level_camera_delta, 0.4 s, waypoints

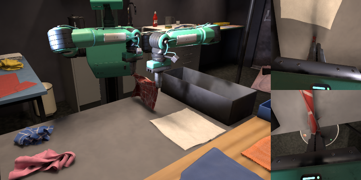R -19 362 1094, 1 100 2, -83 2 -55, 2. L 106 362 901, 1 100 0, -84 1 -55, 2. Base. Camera 534, -1 40 92, 100 2 0

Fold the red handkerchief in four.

R471533481499499501501 L471532481499500501503 B500499500
